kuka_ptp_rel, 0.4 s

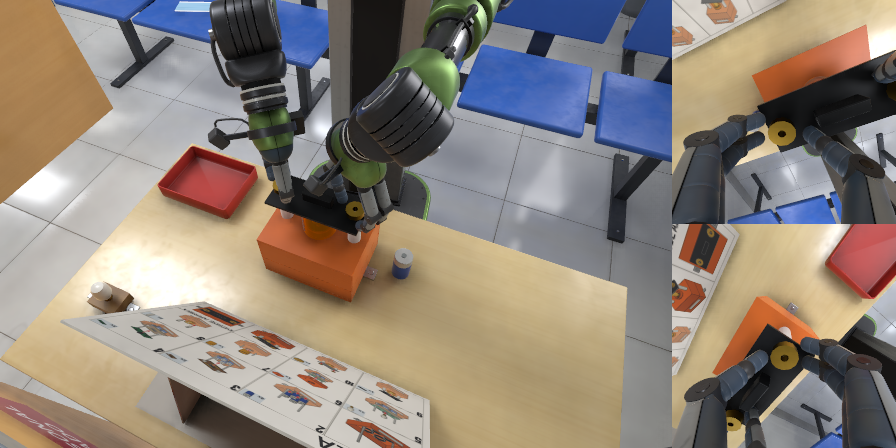R joints -23 1 98 7 -60 169, 501 -30 187, 0 0 -100, -84 -54 0, 35, tips 0 -26 144, 12 26 146, -12 26 146. L joints -8 16 80 38 -111 72, 517 95 187, 0 0 -100, -58 -82 0, 41, tips 0 30 146, 12 -28 146, -12 -28 146. Torso joints 806. Base. Camera 888 181 693, -54 -17 -82, -28 96 -2

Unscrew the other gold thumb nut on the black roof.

R: PTP_REL {A1 0.19, A2 -0.11, A3 0.40, A4 1.28, A5 -0.65, A6 -2.02}
R: GRIP(3.6)
R: SET_thumb({thumb_x 0.0, thumb_y 27.5, thumb_z -15.6})
R: SET_index({index_x 0.0, index_y -24.0, index_z -10.3})
R: SET_middle({middle_x 0.0, middle_y -23.9, middle_z -10.2})
L: PTP_REL {A1 0.11, A2 -0.34, A3 0.75, A4 0.57, A5 0.61, A6 1.68}
L: GRIP(6.7)
L: SET_thumb({thumb_x 0.0, thumb_y -17.4, thumb_z -6.2})
L: SET_index({index_x 0.0, index_y 13.4, index_z -3.9})
L: SET_middle({middle_x 0.0, middle_y 13.6, middle_z -3.8})
